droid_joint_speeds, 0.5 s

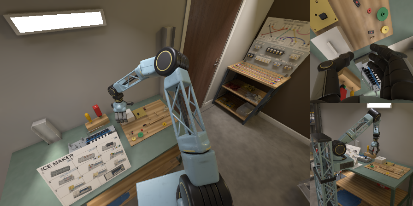R joints 4 51 41 94 -36 54 -122, 698 287 161, -8 1 -100, -99 15 8, 43, tips 0 -34 176, 30 32 178, 0 32 179, -30 32 178. Torso joints 632. Base. Camera 21 184 928, 70 -17 -69, -24 -97 0

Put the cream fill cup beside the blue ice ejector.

[0.32, -0.08, -0.16, 0.03, 0.17, -0.12, 0.25, 0.72, 0.000, 0.000, 0.000, 0.000, 0.000, 0.000, 0.000, 0.000, 0.000, 0.000, 0.000, 0.000, 0.000, 0.000, 0.000, 0.000]
